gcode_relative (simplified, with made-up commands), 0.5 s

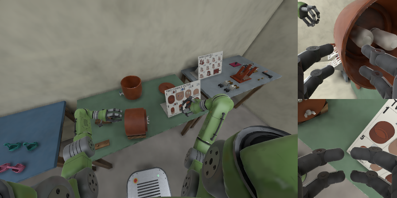R 467 -323 295, 50 39 -77, 77 -60 20, 7, tips 18 -11 131, 18 12 131, -18 11 131, -18 -11 131. L 520 130 226, -8 -97 -24, 2 23 -97, 39, tips 19 27 146, 18 -28 146, -18 -28 146, -18 27 147. Base. Head -10 50. Camera 110 -13 877, 63 -11 -77, -17 -98 0

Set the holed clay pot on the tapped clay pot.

T1 G91 G1 X0.0 Y0.0 Z0.0 A0.0 B0.0 C0.0 S7.0
T2 G91 G1 X-5.1 Y-65.3 Z0.0 A0.0 B0.0 C0.0 S21.5
T2 M100 (thumb) 0.0 -8.6 -2.0
T2 M100 (index) 0.0 11.0 -3.0
T2 M100 (middle) 0.0 11.0 -3.0
T2 M100 (ring) 0.0 -12.2 -4.0
